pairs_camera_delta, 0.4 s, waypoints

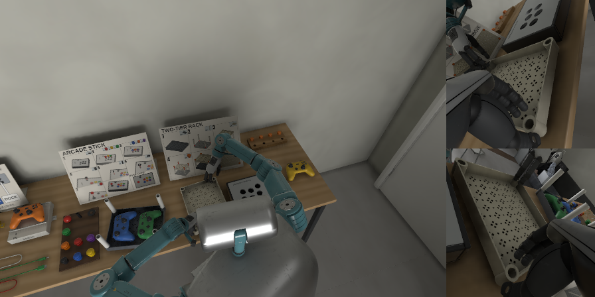R -48 154 1396, 3 66 75, -64 59 -49, 38, tips 15 20 124, 21 73 125, 4 73 125. L -129 370 1210, 3 66 75, -42 69 -59, 36, tips 15 -21 125, 21 -72 126, 4 -73 126. Base. Camera 1207, -3 -66 -75

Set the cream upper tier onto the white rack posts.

R: position x=+0 y=+13 z=+15 rotation rx=+0.0 ry=-0.3 rz=-0.3 grip=-10 thumb thumb_x=+0 thumb_y=+4 thumb_z=+0 index index_x=+0 index_y=-6 index_z=+0 middle middle_x=+0 middle_y=-6 middle_z=+0 | L: position x=+1 y=+13 z=+15 rotation rx=-0.2 ry=+0.1 rz=-0.3 grip=-17 thumb thumb_x=+0 thumb_y=-8 thumb_z=+0 index index_x=+0 index_y=+10 index_z=+0 middle middle_x=+0 middle_y=+10 middle_z=+0 | base forward=+0 left=+0 turn_left=+0.0
